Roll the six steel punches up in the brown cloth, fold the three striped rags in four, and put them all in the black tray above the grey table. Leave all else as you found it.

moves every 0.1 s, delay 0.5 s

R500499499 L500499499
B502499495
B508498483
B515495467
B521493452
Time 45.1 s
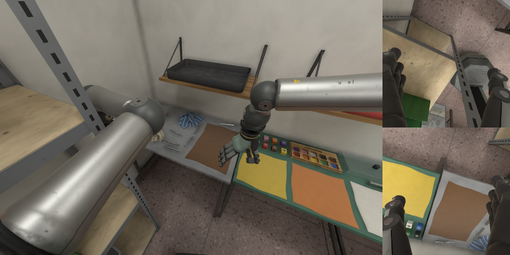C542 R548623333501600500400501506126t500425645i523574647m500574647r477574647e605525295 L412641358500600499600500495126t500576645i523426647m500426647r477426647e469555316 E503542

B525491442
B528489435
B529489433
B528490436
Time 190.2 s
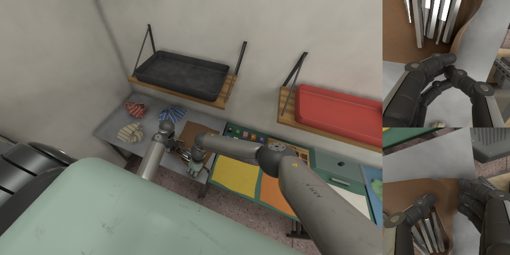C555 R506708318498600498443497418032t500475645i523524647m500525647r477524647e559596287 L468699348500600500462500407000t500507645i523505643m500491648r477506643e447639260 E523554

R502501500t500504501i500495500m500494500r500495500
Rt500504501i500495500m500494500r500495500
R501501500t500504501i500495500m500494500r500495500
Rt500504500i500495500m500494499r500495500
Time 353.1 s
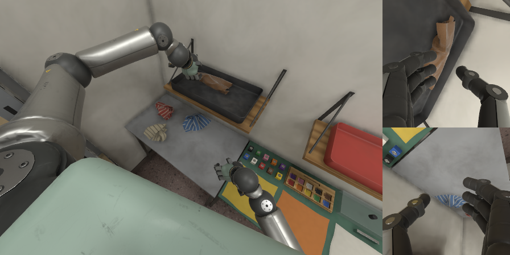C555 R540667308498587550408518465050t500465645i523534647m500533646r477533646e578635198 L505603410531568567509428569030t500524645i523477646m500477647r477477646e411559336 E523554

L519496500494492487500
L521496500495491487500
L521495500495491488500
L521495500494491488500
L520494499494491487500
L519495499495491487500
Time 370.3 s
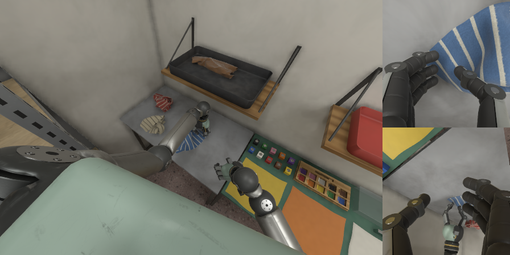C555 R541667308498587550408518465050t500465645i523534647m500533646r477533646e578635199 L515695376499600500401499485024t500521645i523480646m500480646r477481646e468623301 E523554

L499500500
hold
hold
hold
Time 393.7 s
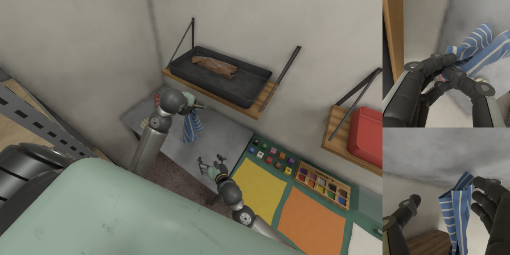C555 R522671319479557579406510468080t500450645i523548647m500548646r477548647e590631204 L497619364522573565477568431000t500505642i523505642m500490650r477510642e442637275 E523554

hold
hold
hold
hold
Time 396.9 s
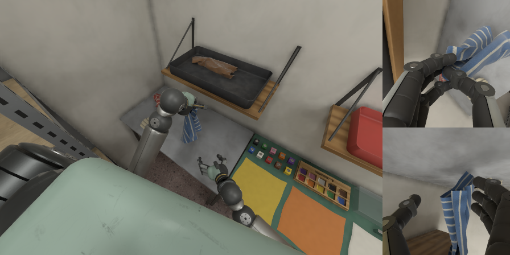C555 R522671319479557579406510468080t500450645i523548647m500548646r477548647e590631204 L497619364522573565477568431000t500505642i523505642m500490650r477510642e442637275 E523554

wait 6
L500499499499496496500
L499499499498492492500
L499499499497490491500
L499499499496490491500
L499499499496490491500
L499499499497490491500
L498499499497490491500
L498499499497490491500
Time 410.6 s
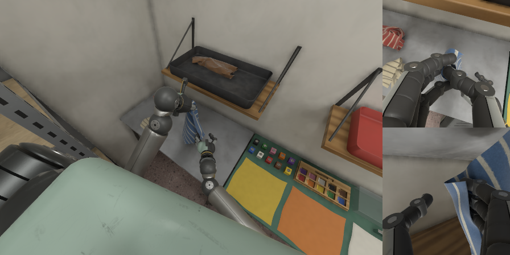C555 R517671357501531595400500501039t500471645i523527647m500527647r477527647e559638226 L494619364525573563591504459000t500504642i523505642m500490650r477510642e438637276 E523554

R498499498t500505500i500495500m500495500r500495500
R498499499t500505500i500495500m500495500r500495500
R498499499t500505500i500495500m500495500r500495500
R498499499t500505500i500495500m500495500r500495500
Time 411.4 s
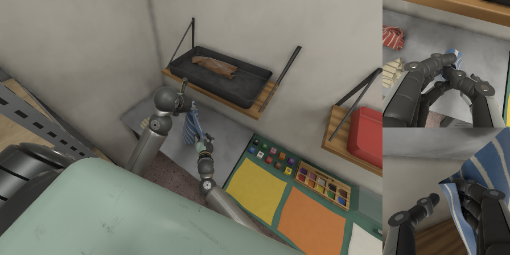C555 R515671357501531595400500501017t500482645i523516647m500516647r477516647e557638227 L494619364525573563591504459000t500504642i523505642m500490650r477510642e438637276 E523554

Rt500505500i500495500m500494500r500495500
Rt500505500i500494500m500494500r500495500
Rt500505500i500494500m500494500r500494500
Rt500506500i500494500m500493499r500494500
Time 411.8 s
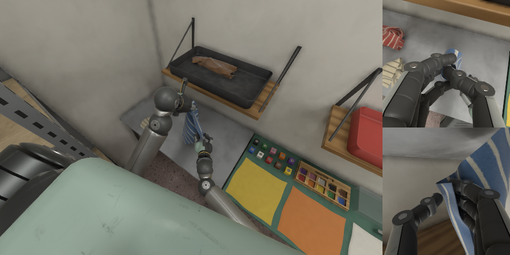C555 R514671357501531595400500501006t500487645i523510647m500510647r477510647e557638227 L494619364525573563591504459000t500504642i523505642m500490650r477510642e438637276 E523554

Rt500503498i500499499m500496498r500499499
Rt500512495i500495498m500491496r500495498
Rt500519490i500492496m500486494r500492496
Rt500524487i500489495m500483493r500489495
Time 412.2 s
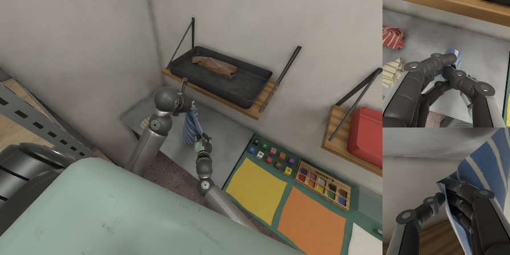C555 R513671357501531595400500501000t500490646i523504647m500507648r477505647e556638227 L494619364525573563591504459000t500504642i523505642m500490650r477510642e438637276 E523554

Rt500523488i500492496
hold
hold
hold
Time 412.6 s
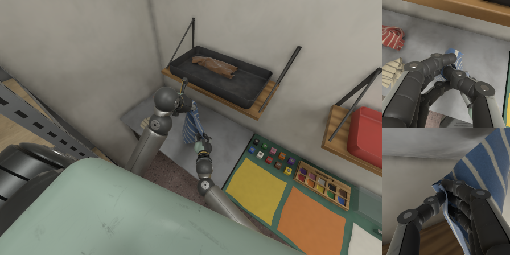C555 R513671357501531595400500501000t500491646i523499645m500508648r477500646e556638227 L494619364525573563591504459000t500504642i523505642m500490650r477510642e438637276 E523554

hold
hold
hold
hold
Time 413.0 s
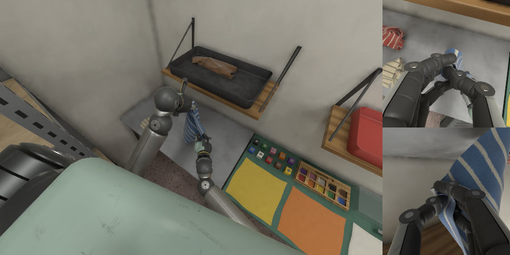C555 R513671357501531595400500501000t500494645i523491642m500510649r477496644e556638227 L494619364525573563591504459000t500504642i523505642m500490650r477510642e438637276 E523554

hold
hold
hold
hold
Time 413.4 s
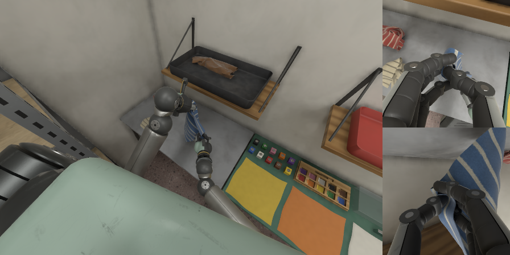C555 R513671357501531595400500501000t500494645i523491642m500510649r477496644e556638227 L494619364525573563591504459000t500504642i523505642m500490650r477510642e438637276 E523554

hold
hold
hold
hold
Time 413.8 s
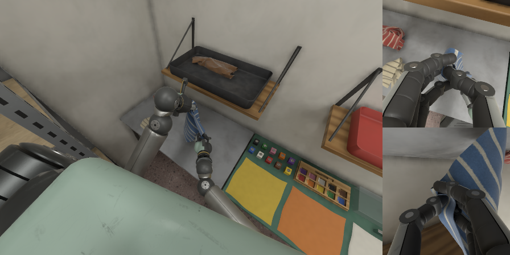C555 R513671357501531595400500501000t500494645i523491642m500510649r477496644e556638227 L494619364525573563591504459000t500504642i523505642m500490650r477510642e438637276 E523554

hold
hold
hold
hold
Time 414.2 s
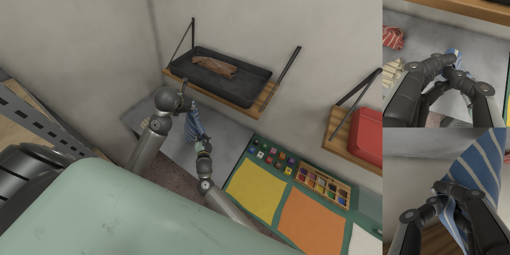C555 R513671357501531595400500501000t500494645i523491642m500510649r477496644e556638227 L494619364525573563591504459000t500504642i523505642m500490650r477510642e438637276 E523554

hold
hold
hold
hold
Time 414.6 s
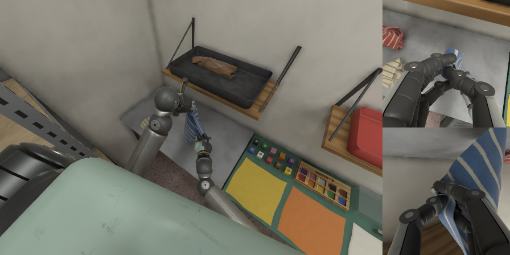C555 R513671357501531595400500501000t500494645i523491642m500510649r477496644e556638227 L494619364525573563591504459000t500504642i523505642m500490650r477510642e438637276 E523554

hold
hold
hold
R506493491497498497500 L500501497499498498500
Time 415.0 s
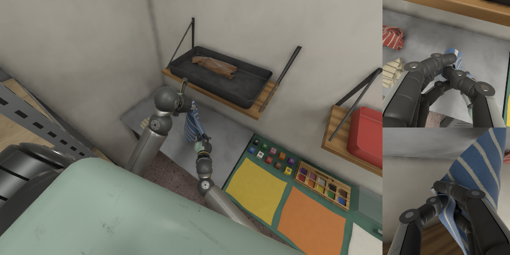C555 R513671357501531595400500501000t500494645i523491642m500510649r477496644e556638227 L494619364525573563591504459000t500504642i523505642m500490650r477510642e438637276 E523554

R512487483493496494500 L500503495498496496500
R515484479492495493500t500519489 L500504494497496496500
R514484479492495492500 L500504494497496497500
R513484480491495492500 L500505495497496497500
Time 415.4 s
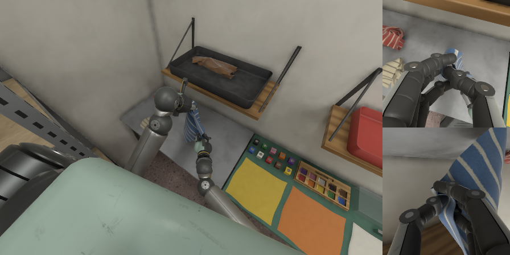C555 R513671357501531595400500501000t500494645i523491642m500510649r477496644e556638227 L494619364525573563591504459000t500504642i523505642m500490650r477510642e438637276 E523554

R513484482491495492500 L499506495497496497500
R513483483493494492500 L499506495496495496500
R512483483493494492500 L500505494496495496500
R512482483493494492500 L500505494496495497500
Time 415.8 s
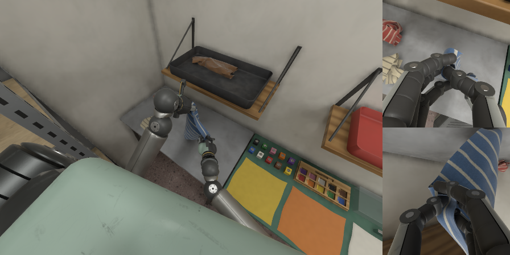C555 R519666349499542591401511494000t500495645i523491642m500510650r477493643e566638222 L494621362526574562593497465000t500504641i523505642m500490650r477510642e438637274 E523554

R512482484493493492500 L500505494496495497500
R512483485494493492500 L500505494496495496500
R511482485494493492500 L500505494496495496500
R511482485493493492500 L500505494496494496500
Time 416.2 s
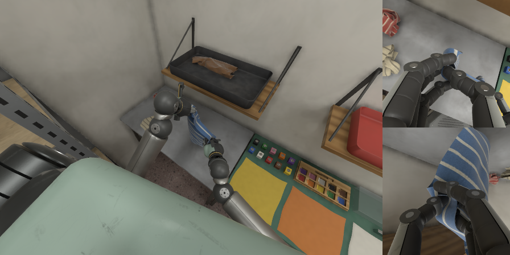C555 R525659341497553585404522483000t500495645i523491642m500511650r477493642e575636219 L494623361526576559595490472000t500504641i523505642m500490650r477510642e438637272 E523554

R510482485493493492500 L500506494496494496500
R508482486494493492500 L499506494496495497500
R506483487494493492500 L499505494496495497500
R505483488494492492500 L499505494496494497500
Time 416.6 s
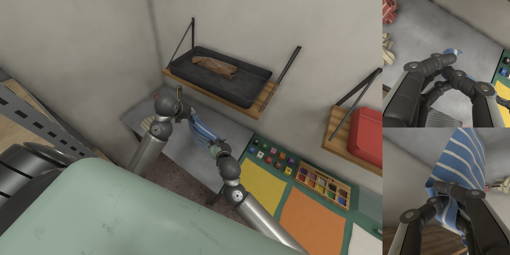C555 R530652334496562579410531471000t500495644i523491642m500511650r477493642e583634219 L493626358526579556596483480000t500504641i523505642m500490650r477510642e437637270 E523554

R504484489495492492500 L499506494496494497500
R503485489495492492500 L499506494496494496500
R503483490495492492500m500479491 L500505494495494496500
R502484489494492492500 L500505494495494497500
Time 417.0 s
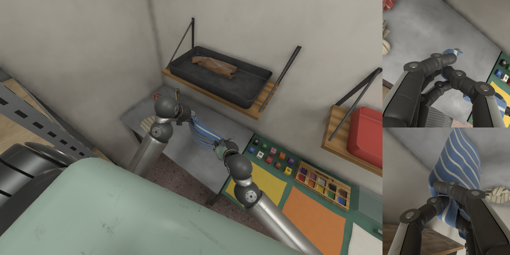C555 R534644328496570572418539458000t500495644i523491642m500511650r477493642e588632220 L493629356525581553597477489000t500504641i523505642m500490650r477510642e436638269 E523554

R503485490495492492500 L500504494496495497500
R502491494 L499503496498497498500
R500496497499499499500
L500499498
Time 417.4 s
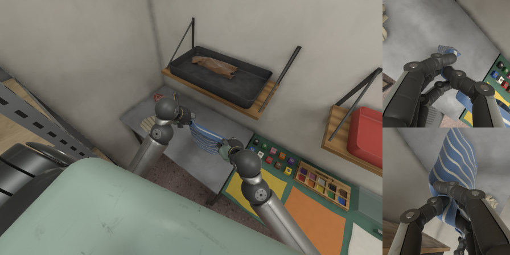C555 R536638323496575566429544445000t500496644i523491642m500511650r477493642e583634219 L493632354525583550596471500000t500504641i523505642m500490650r477510642e436638268 E523554

hold
hold
hold
hold
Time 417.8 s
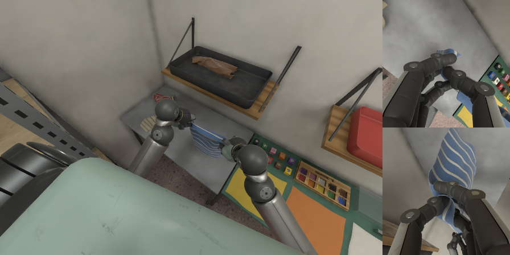C555 R536634320497579562437546438000t500496644i523491642m500511650r477493642e581634221 L493634352525584548595468506000t500504641i523505642m500490650r477510642e436638267 E523554

R499499499
hold
hold
hold
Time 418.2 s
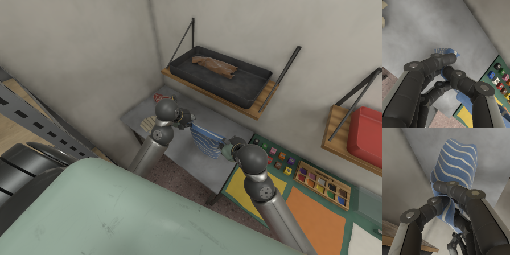C555 R536634321497579562437546438000t500496644i523491642m500511650r477493642e581634221 L493633352525584548595468506000t500504641i523505642m500490650r477510642e436638267 E523554

hold
hold
hold
hold
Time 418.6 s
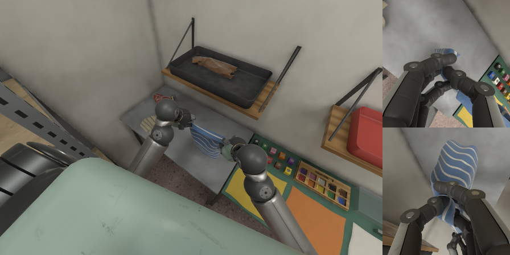C555 R536634321497579562437546438000t500496644i523491642m500511650r477493642e581634221 L493633352525584548595468506000t500504641i523505642m500490650r477510642e436638267 E523554

hold
hold
hold
hold
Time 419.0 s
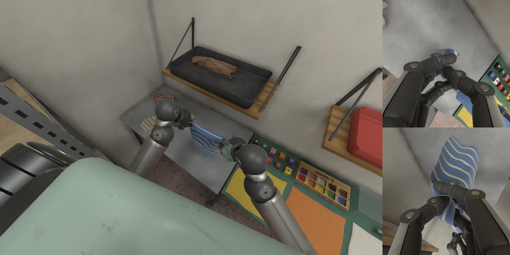C555 R536634321497579562437546438000t500496644i523491642m500511650r477493642e581634221 L493633352525584548595468506000t500504641i523505642m500490650r477510642e436638267 E523554

hold
hold
hold
hold
